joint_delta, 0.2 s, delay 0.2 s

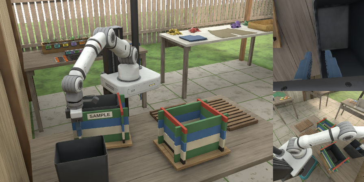R joints 50 55 59 1 65 -120, 516 -544 248, 3 -1 -100, 94 -35 3, 24. Torso joints 597. Base. Camera 1488 -856 880, -77 49 -41, 55 83 -3

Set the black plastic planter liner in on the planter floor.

R500523515500461499500 B500500500
